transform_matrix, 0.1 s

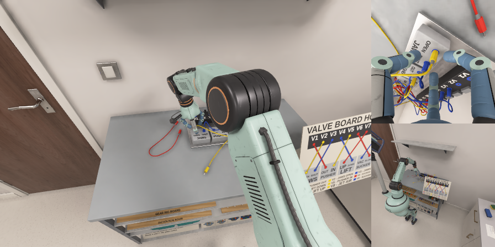R 556 103 945, -7 -27 -96, 100 3 -8, 43, tips 0 -31 146, 24 14 145, -25 16 146. Base. Camera 52 202 1523, 67 -7 -74, -10 -99 0
matrix: -0.052 0.996 -0.071 0.556 0.962 0.031 -0.270 0.103 -0.267 -0.082 -0.960 0.945; gripper: 0.043; thumb: 0.000 -0.031 0.146; index: 0.024 0.014 0.145; middle: -0.025 0.016 0.146
base: 0.000 0.000 0.000

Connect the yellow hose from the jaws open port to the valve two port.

matrix: -0.024 0.998 -0.066 0.556 0.972 0.008 -0.235 0.103 -0.234 -0.069 -0.970 0.980; gripper: 0.051; thumb: 0.000 -0.034 0.146; index: 0.029 0.017 0.146; middle: -0.029 0.017 0.147
